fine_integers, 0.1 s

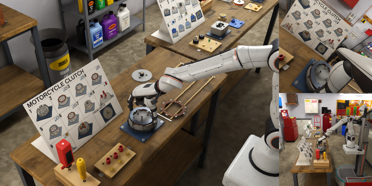R 624 168 78, 1 1 -100, 100 1 1, 79, tips 22 -3 176, 21 132 178, 9 63 89, -15 60 80, -31 60 72. Base. Camera -9 1026 1108, 46 -61 -65, -80 -61 0
62354,16822,7791,-22044,-22317,-238,7897,2242,-299,17645,2092,13164,17782,914,6291,8892,-1454,6010,7981,-3107,5960,7210,0,0,0

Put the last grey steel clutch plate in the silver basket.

62391,16757,7589,-22032,-22360,-258,6437,2032,205,17746,2124,12769,17887,914,6391,8892,-1454,6110,7881,-3036,5958,7190,-2,-1,-3
